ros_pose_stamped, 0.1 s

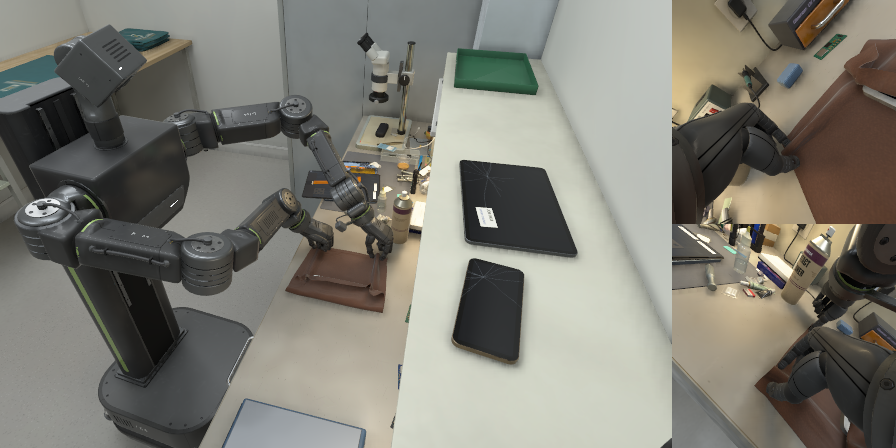R 468 195 763, -3 17 -98, 96 29 2, 14, tips 14 18 104, 13 53 106, 5 36 62, -8 34 56, -18 33 50. L 628 206 763, 1 0 -100, -100 0 -1, 8, tips 12 -22 105, 13 -49 106, 5 -36 62, -8 -34 55, -18 -33 50. Base. Camera 775 -613 1525, -25 75 -62, 95 32 1
right_pose: {position: {x: 0.4677, y: 0.1954, z: 0.7628}, orientation: {x: -0.591, y: -0.802, z: -0.060, w: 0.065}}
right_gripper: {position: 0.0140}
right_thumb: {thumb_x: 0.0135, thumb_y: 0.0182, thumb_z: 0.1042}
right_index: {index_x: 0.0126, index_y: 0.0532, index_z: 0.1058}
right_middle: {middle_x: 0.0051, middle_y: 0.0364, middle_z: 0.0619}
right_ring: {ring_x: -0.0080, ring_y: 0.0340, ring_z: 0.0558}
right_little: {little_x: -0.0180, little_y: 0.0327, little_z: 0.0502}
left_pose: {position: {x: 0.6285, y: 0.2063, z: 0.7633}, orientation: {x: -0.709, y: 0.705, z: -0.001, w: 0.003}}
left_gripper: {position: 0.0079}
left_thumb: {thumb_x: 0.0125, thumb_y: -0.0222, thumb_z: 0.1051}
left_index: {index_x: 0.0131, index_y: -0.0489, index_z: 0.1063}
left_middle: {middle_x: 0.0053, middle_y: -0.0365, middle_z: 0.0623}
left_ring: {ring_x: -0.0083, ring_y: -0.0341, ring_z: 0.0552}
left_little: {little_x: -0.0177, little_y: -0.0334, little_z: 0.0499}
base: {forward: 0.0000, left: 0.0000, turn_left: 0.000}

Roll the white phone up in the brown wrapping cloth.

right_pose: {position: {x: 0.4716, y: 0.1961, z: 0.7581}, orientation: {x: -0.591, y: -0.802, z: -0.060, w: 0.064}}
right_gripper: {position: 0.0070}
right_thumb: {thumb_x: 0.0126, thumb_y: 0.0222, thumb_z: 0.1042}
right_index: {index_x: 0.0136, index_y: 0.0462, index_z: 0.1048}
right_middle: {middle_x: 0.0050, middle_y: 0.0368, middle_z: 0.0616}
right_ring: {ring_x: -0.0081, ring_y: 0.0340, ring_z: 0.0559}
right_little: {little_x: -0.0172, little_y: 0.0325, little_z: 0.0494}
left_pose: {position: {x: 0.6241, y: 0.2063, z: 0.7585}, orientation: {x: -0.709, y: 0.705, z: 0.002, w: 0.001}}
left_gripper: {position: 0.0000}
left_thumb: {thumb_x: 0.0125, thumb_y: -0.0292, thumb_z: 0.1041}
left_index: {index_x: 0.0141, index_y: -0.0409, index_z: 0.1043}
left_middle: {middle_x: 0.0053, middle_y: -0.0365, middle_z: 0.0624}
left_ring: {ring_x: -0.0084, ring_y: -0.0341, ring_z: 0.0547}
left_little: {little_x: -0.0175, little_y: -0.0334, little_z: 0.0500}
base: {forward: 0.0000, left: -0.0001, turn_left: 0.000}
